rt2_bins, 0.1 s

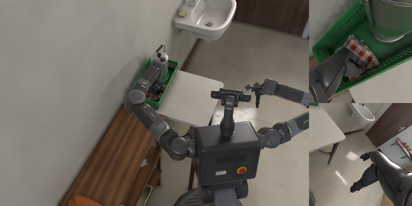R 386 -275 151, 0 0 -100, 98 -19 0, 96, tips 15 -12 123, 24 106 124, 7 106 126, -10 40 66, -21 39 60. L 608 223 37, -25 -48 -84, -39 -74 54, 0, tips 15 -39 125, 24 -50 126, 6 -52 126, -10 -42 61, -21 -40 55. Base. Camera -883 466 1656, 65 -9 -75, -14 -99 -1

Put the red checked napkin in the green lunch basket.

0 128 128 128 128 128 128 0 128 128 128 128 128 128 128 128 128 128 128 128 128 128 128 129 130 133 133 125 128 255 128 128 128 128 128 128 128 128 128 128 128 128 128 128 128 128 128 128
